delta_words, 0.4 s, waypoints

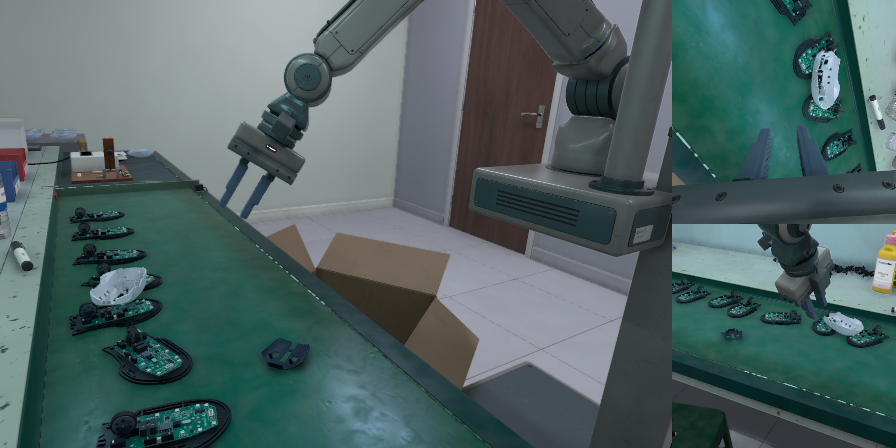R -151 175 667, -49 86 -15, -85 -51 -16, 26. Camera 314, 1 29 96, 100 -4 0

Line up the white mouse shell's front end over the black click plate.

R left 73 down 45 near 47 tipnear 2 cw 5 tipleft 8
